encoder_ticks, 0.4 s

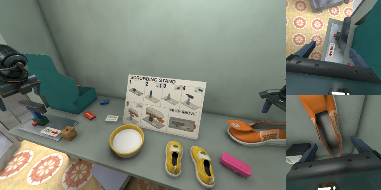R joints 89 65 -82 50 75 -94 -99, 477 -635 127, -2 -17 -99, 99 -12 0, 110. L joints 123 67 -115 89 -108 97 -89, 489 525 232, 15 49 -86, 96 -27 1, 110. Torso joints 331. Base. Head 0 32. Camera 119 0 481, 85 0 -52, 0 -100 0
3061,2789,1118,2618,2906,981,920,110,3452,2805,736,3057,816,3148,1033,110,331,0,0,2048,2048,2406

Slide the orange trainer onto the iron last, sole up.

2990,2815,1121,2640,2924,1048,942,110,3451,2804,736,3056,816,3148,1032,110,331,0,0,2048,2047,2406
